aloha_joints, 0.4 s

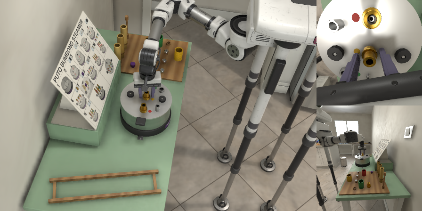R joints 36 97 -89 123 -84 87 -18, 603 179 151, 0 0 -100, 96 27 0, 41. Torso joints 627. Base. Camera 437 1314 1481, 6 -63 -77, -99 -16 5
[0.620, 1.688, -1.559, 2.148, -1.467, 1.518, -0.317, 0.37, 0.627, 0.000, 0.000, 0.000]

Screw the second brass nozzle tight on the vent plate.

[0.619, 1.659, -1.549, 2.148, -1.486, 1.540, -1.189, 0.37, 0.627, 0.000, 0.000, 0.000]
